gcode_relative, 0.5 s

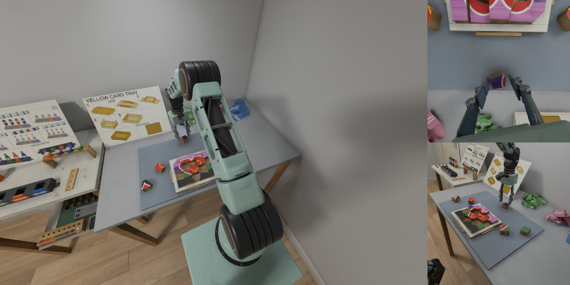R 635 25 67, -1 0 -100, -23 97 0, 57. Base. Camera -9 103 705, 60 -27 -75, -41 -91 0

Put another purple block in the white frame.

G91 G1 X0.2 Y0.2 Z-1.5
